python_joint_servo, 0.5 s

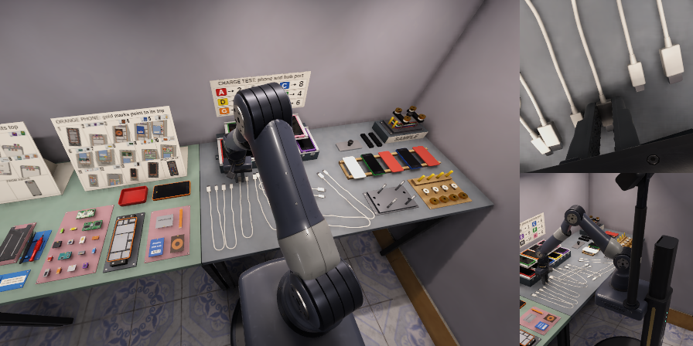R joints -14 57 78 0 45 19, 548 127 13, -1 0 -100, 8 100 0, 15. Torso joints 567. Base. Head -11 52. Camera 15 140 735, 60 -12 -79, -19 -98 0
arm.servo_j([-0.251, 0.993, 1.364, 0.003, 0.791, 0.330])
arm.gripper.move(0.015)
torso.move(0.567)
base.move(0.000, 0.000, 0.000)
head.move(-0.190, 0.909)

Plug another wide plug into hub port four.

arm.servo_j([-0.141, 0.952, 1.348, 0.000, 0.849, 0.166])
arm.gripper.move(0.000)
head.move(-0.191, 0.908)
